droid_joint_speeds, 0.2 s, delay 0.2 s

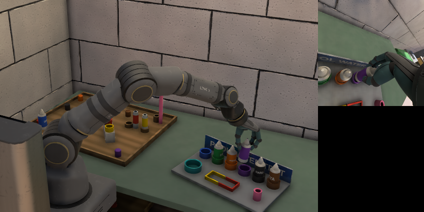R joints 67 43 32 79 -41 33 32, 471 -405 973, -2 6 -100, 63 -78 -6, 24, tips 13 21 104, 21 57 105, 6 59 105. Torso joints 577. Base. Camera -744 -634 1692, 82 36 -44, 41 -91 2

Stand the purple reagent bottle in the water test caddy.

[0.00, 0.00, 0.00, 0.00, 0.00, 0.00, 0.00, 0.88, -0.001, -0.017, 0.005, -0.001, 0.011, 0.005, -0.004, 0.009, 0.004, 0.000, 0.000, 0.000, 0.00]
